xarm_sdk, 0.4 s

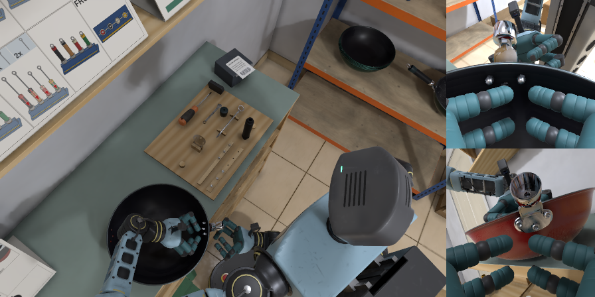R 243 168 49, 55 78 31, 83 -46 -32, 13, tips 19 -15 109, 19 15 109, -19 15 109, -19 -15 109. L 276 204 65, -44 -70 -56, -84 54 -2, 13, tips 19 14 109, 19 -14 109, -19 -13 109, -19 13 109. Base. Camera 105 348 1090, 32 -34 -88, -60 -80 9
right.set_servo_cartesian([243.2, 168.3, 49.1, -45.5, -63.5, -76.5])
right.set_gripper_position(100)
right.move_thumb(18.6, -14.5, 108.8)
right.move_index(18.6, 14.8, 108.7)
right.move_middle(-18.6, 14.5, 109.1)
right.move_ring(-18.6, -14.6, 109.0)
left.set_servo_cartesian([276.5, 204.5, 64.8, -177.9, -55.8, -124.5])
left.set_gripper_position(97)
left.move_thumb(18.6, 14.5, 109.5)
left.move_index(18.6, -14.4, 109.3)
left.move_middle(-18.6, -13.5, 108.6)
left.move_ring(-18.6, 13.4, 108.9)
base.move(0.0, 0.0, 0.0)

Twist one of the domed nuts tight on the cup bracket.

right.set_servo_cartesian([243.4, 168.4, 49.1, -45.5, -63.5, -76.5])
right.set_gripper_position(101)
right.move_thumb(18.6, -15.0, 108.7)
right.move_index(18.6, 15.0, 108.7)
right.move_middle(-18.6, 14.1, 109.0)
right.move_ring(-18.6, -14.5, 109.1)
left.set_servo_cartesian([274.0, 206.3, 64.1, -193.2, -53.5, -108.0])
left.move_thumb(18.6, 14.8, 109.9)
left.move_index(18.6, -14.3, 109.4)
left.move_middle(-18.6, -13.2, 107.9)
left.move_ring(-18.6, 13.2, 108.1)
base.move(0.0, -0.1, 0.0)
